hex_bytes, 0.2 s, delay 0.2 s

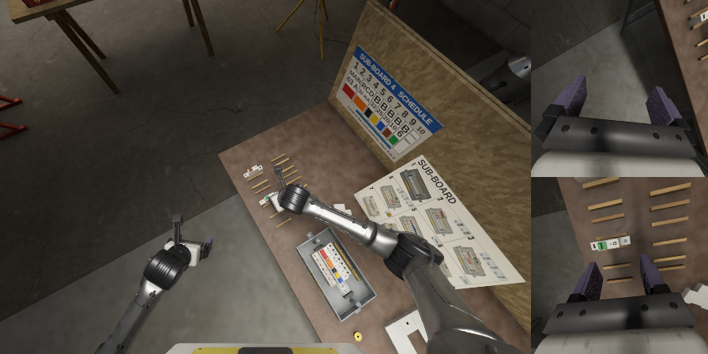R 53 756 213, -18 93 31, 86 0 50, 60. L -233 717 48, 6 90 42, 99 0 -13, 94. Base. Head 0 69. Camera 891, 0 93 36, 100 0 0

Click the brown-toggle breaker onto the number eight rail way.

A247BD8D08077F58025DB800800800800800800000800800800800800
